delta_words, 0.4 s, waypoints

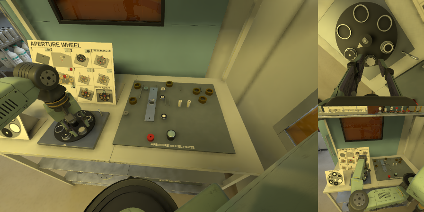R -326 448 295, 0 100 0, 72 0 69, 40. Base. Camera 1309, 0 74 67, 100 0 0

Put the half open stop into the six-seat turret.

R right 32 up 51 away 8 tipnear 1 open 3 B500500500
